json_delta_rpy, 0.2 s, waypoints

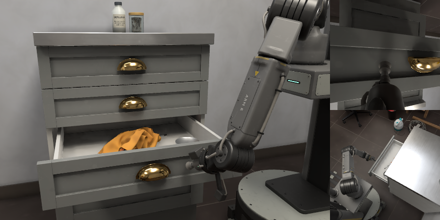R 493 74 34, 21 -84 -50, 90 37 -23, 40. Camera 788 755 409, -30 -92 -27, -95 31 0

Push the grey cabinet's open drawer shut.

{"arm": {"position": {"x": -0.1, "y": -44.8, "z": 0.3}, "rotation": {"roll": 0.3, "pitch": 0.3, "yaw": 0.3}}}
